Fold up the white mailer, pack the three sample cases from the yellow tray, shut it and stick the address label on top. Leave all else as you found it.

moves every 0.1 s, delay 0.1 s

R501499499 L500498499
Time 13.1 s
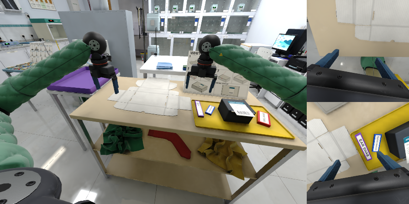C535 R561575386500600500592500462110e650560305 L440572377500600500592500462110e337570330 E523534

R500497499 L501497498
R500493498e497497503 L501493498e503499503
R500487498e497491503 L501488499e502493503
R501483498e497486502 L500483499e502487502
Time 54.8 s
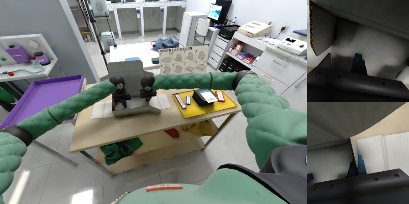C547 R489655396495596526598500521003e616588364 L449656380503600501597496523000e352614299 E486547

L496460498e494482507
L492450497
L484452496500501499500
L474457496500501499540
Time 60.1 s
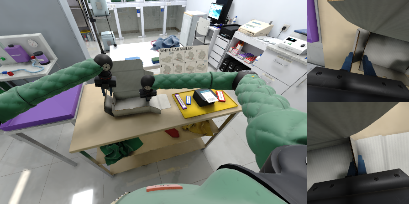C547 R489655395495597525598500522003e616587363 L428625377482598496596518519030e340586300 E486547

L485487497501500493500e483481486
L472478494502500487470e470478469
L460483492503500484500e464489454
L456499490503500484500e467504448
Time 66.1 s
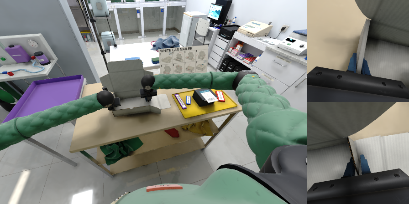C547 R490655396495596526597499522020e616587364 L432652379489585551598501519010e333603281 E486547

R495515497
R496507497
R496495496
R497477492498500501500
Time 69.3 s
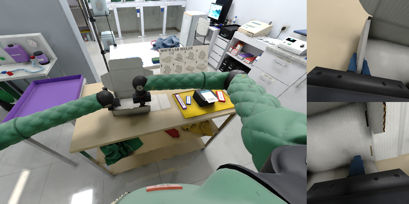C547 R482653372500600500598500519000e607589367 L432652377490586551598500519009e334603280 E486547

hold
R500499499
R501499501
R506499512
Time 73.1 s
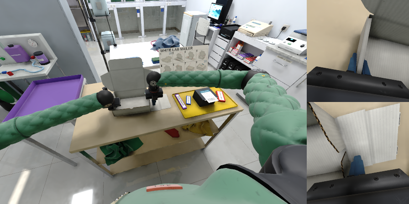C547 R501651381500600500598500519000e624584360 L432653378490587549598500519010e333602280 E486547

hold
hold
hold
hold
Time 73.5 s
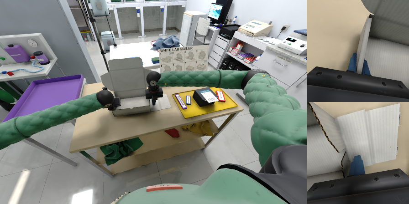C547 R501651381500600500598500519000e624584360 L432653378490587549598500519010e333602280 E486547

hold
hold
hold
hold
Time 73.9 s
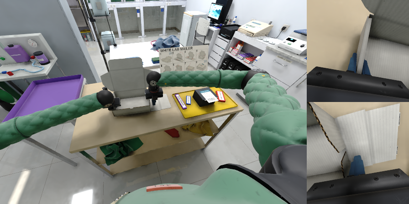C547 R501651381500600500598500519000e624584360 L432653378490587549598500519010e333602280 E486547

hold
hold
hold
hold
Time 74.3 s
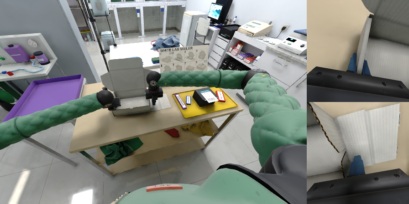C547 R501651381500600500598500519000e624584360 L432653377490587549598500519010e333602280 E486547

hold
hold
hold
hold
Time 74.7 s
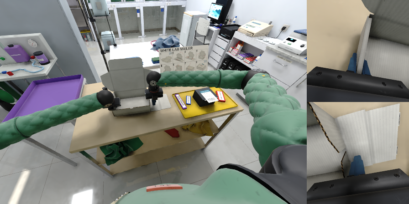C547 R501651381500600500598500519000e624584360 L432653377490587548598500519010e333602280 E486547

hold
hold
hold
L499513501
L499514501
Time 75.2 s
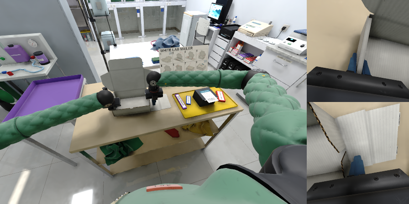C547 R501651381500600500598500519000e624584360 L432653377490587548598500519010e333602280 E486547

L499515501
L499516501
hold
L499516501
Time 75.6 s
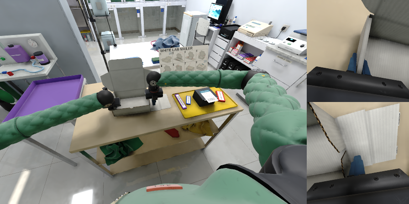C547 R501651382500600500598500519000e624584360 L432653378490587548598500519010e333602281 E486547

hold
hold
hold
R514496509500500501500
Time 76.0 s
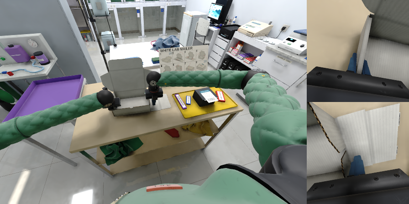C547 R501651382500600500598500519000e624584360 L432653378491587548598500519010e333602281 E486547

R528493518499500502540
R537492522499500503540
R536493521499500504540
R535493522500500503540
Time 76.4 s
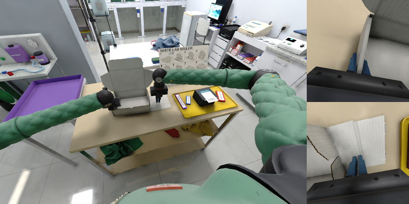C547 R510649388498600499598503519016e633581356 L432653378491587548598500519010e333602281 E486547

R531495520500500503522
R520508513
R505522503
R497522499
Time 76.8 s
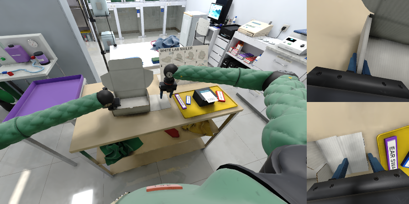C547 R523649396493600499598507519060e642579349 L432653378491587548598500519010e333602281 E486547

R496512499
R493504498
R491501497500500499500
R491499497501500493500
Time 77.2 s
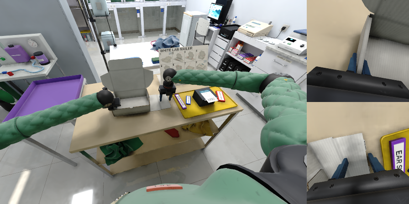C547 R522655396494600499598506519061e640582350 L432653378490587548598500519010e333602281 E486547

R493495498502500487500
R492490498502499493500
R491485497500499503500
R490480496498500510507
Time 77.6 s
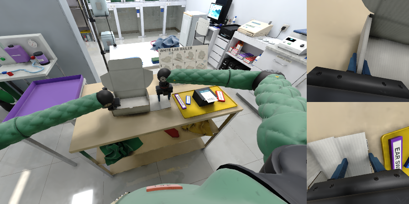C547 R520654396506600501598493519063e634581354 L431653377490587548598500519010e333602280 E486547

R488480496498500512500e506496496
R485482496
R483484495499500505500
R481486495
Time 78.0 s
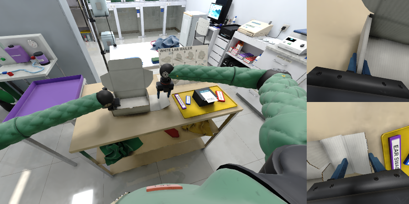C547 R517646395496600499598504519064e637579353 L431654378490587548598500519010e332602280 E486547

R480488495499500503490
R481491496500500501460
R483496496500499501460
R496501498499500503465
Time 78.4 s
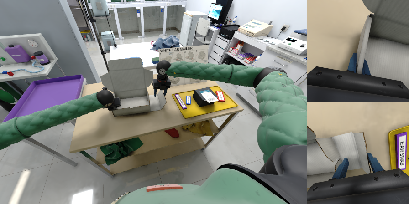C547 R511641394494600499598506519047e633578356 L432654378491587548598500519010e333602281 E486547

R509504500499500506500
R510503501
hold
hold
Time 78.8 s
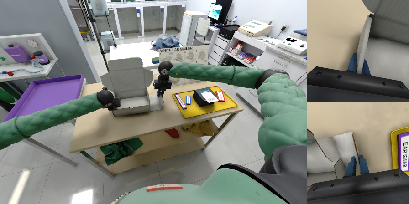C547 R512643394489599498597512519012e636579353 L432654378491587548598500519010e333602281 E486547

R498499499500500500488
hold
hold
hold
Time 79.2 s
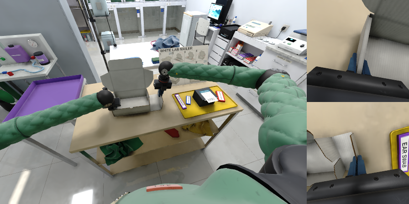C547 R512643394489599498598511519002e636579353 L432654378490587547598500519010e333602281 E486547

R493485498501500496500
R487471497502500491500
R477465495502499488500
R471468494502499488500
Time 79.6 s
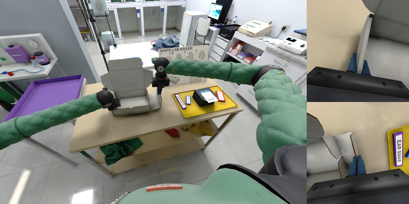C547 R509635393499600499598502519002e632577357 L432654378491587548598500519010e333602280 E486547

R466474492503500488500
R465480492503500488528e448486528
R476489494502499492500
R489495497
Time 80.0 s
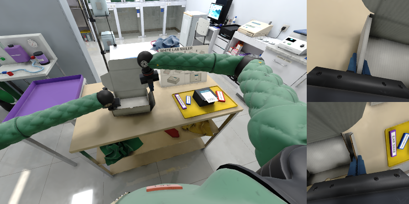C547 R496625391517598502597483519003e613570368 L432653377491587548598500519010e333602281 E486547

R499498499
R504496500500500502500
R515487503499500507500
R528479505498500513470
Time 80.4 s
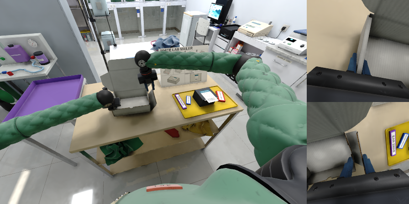C547 R496624390516599502597484519030e611569370 L432653377491587548598500519010e333602280 E486547

R539485507498500516500
R545499507497500516500
R543514507497500515500
R539523507497500515500
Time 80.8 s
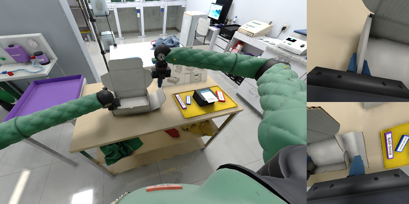C547 R512621394494600499598506519000e632569358 L432653378491588548598500519010e333602281 E486547

R531531506497500516500 L499515501506500501500
R524537504497500516500
R511542502497500516500
R497542499497500515500e509519486
